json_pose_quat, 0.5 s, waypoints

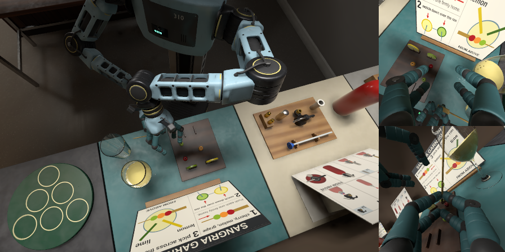R 455 76 106, 66 75 -5, 51 -49 -71, 0, tips 19 -5 129, 19 7 130, -19 2 128, -19 -8 129. L 501 142 195, 37 43 -82, 85 -51 12, 49, tips 19 33 131, 19 -32 131, -19 -32 131, -19 33 131. Camera 620 229 795, -32 -7 -95, -34 94 5
{"right": {"position": [0.455, 0.076, 0.106], "rotation": [0.504, -0.724, -0.026, -0.470], "gripper": 0.000, "thumb": [0.019, -0.005, 0.129], "index": [0.019, 0.007, 0.130], "middle": [-0.019, 0.002, 0.128], "ring": [-0.019, -0.008, 0.129]}, "left": {"position": [0.501, 0.142, 0.195], "rotation": [0.096, -0.820, -0.487, -0.283], "gripper": 0.049, "thumb": [0.019, 0.033, 0.131], "index": [0.019, -0.032, 0.131], "middle": [-0.019, -0.032, 0.131], "ring": [-0.019, 0.033, 0.131]}}

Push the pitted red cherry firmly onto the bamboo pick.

{"right": {"position": [0.471, 0.049, 0.094], "rotation": [0.372, -0.724, -0.281, -0.509], "thumb": [0.019, 0.019, 0.113], "index": [0.019, -0.032, 0.097], "middle": [-0.019, -0.030, 0.101], "ring": [-0.019, 0.026, 0.103]}, "left": {"position": [0.503, 0.207, 0.088], "rotation": [0.116, -0.880, -0.302, -0.348], "gripper": 0.050, "index": [0.019, -0.033, 0.131], "ring": [-0.019, 0.033, 0.130]}}
